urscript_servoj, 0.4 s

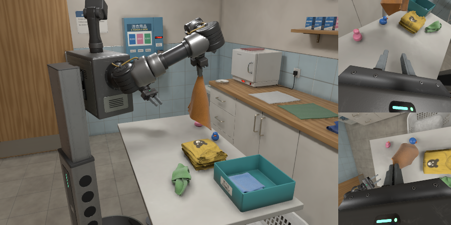R joints 118 30 -96 102 -71 10 -2, 586 -140 1229, 34 27 -90, -15 -93 -34, 3. L joints 80 56 -107 109 -16 14 63, 508 174 992, 18 -82 -54, -98 -22 0, 35. Torso joints 814. Base. Camera -433 -1229 1533, 56 76 -34, 80 -60 -2
servoj([2.0567, 0.5250, -1.6749, 1.7750, -1.2430, 0.1830, -0.0290]) # right
rq_move(249) # right
servoj([1.3897, 0.9849, -1.8710, 1.9048, -0.2861, 0.2409, 1.1083]) # left
rq_move(174) # left
set_torso([0.814])
set_base([0.000, 0.000, 0.0000])

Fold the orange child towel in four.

servoj([2.0982, 0.3524, -1.7740, 1.7245, -1.2105, 0.3007, -0.1834]) # right
rq_move(255) # right
servoj([1.3608, 0.9693, -1.8582, 1.8761, -0.2415, 0.2687, 1.1015]) # left
set_base([0.000, 0.000, 0.0003])
